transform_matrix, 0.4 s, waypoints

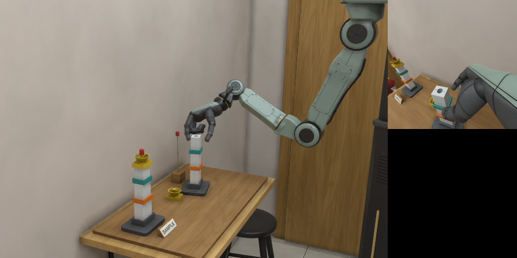R 509 365 217, -38 52 -77, 81 59 0, 34, tips 20 20 149, 20 93 150, 8 53 88, -13 48 78. Camera -685 1492 702, 71 -65 -27, -68 -74 1
matrix: -0.454 0.806 -0.380 0.509 0.616 0.592 0.520 0.365 0.644 0.002 -0.765 0.217; gripper: 0.034; thumb: 0.020 0.020 0.149; index: 0.020 0.093 0.150; middle: 0.008 0.053 0.088; ring: -0.013 0.048 0.078

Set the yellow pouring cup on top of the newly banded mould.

matrix: -0.462 0.815 -0.349 0.506 0.616 0.578 0.535 0.369 0.638 0.032 -0.769 0.221; gripper: 0.038; thumb: 0.020 0.016 0.149; index: 0.020 0.096 0.150; middle: 0.008 0.053 0.089; ring: -0.013 0.048 0.080
